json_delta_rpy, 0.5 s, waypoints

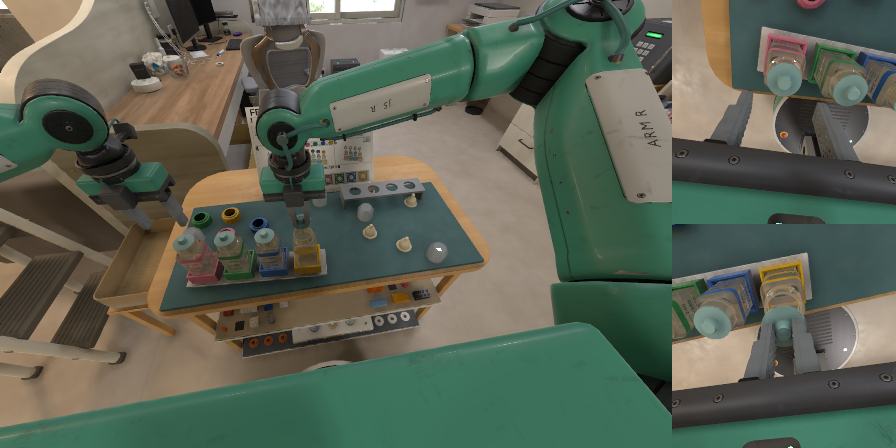R 461 15 916, 1 0 -100, -6 -100 0, 17. L 476 286 937, 0 0 -100, -5 -100 0, 60. Base. Camera 131 -10 1278, 64 -10 -76, -15 -99 0

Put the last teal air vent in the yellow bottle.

{"right": {"position": {"x": 0.1, "y": 0.1, "z": -39.2}, "rotation": {"roll": 0.2, "pitch": -0.2, "yaw": -0.3}, "grip": 0.12}, "left": {"position": {"x": 1.0, "y": 0.6, "z": -0.4}, "rotation": {"roll": 0.2, "pitch": 0.0, "yaw": -0.8}}, "base": {"forward": 0.0, "left": -0.1, "turn_left": 0.0}}
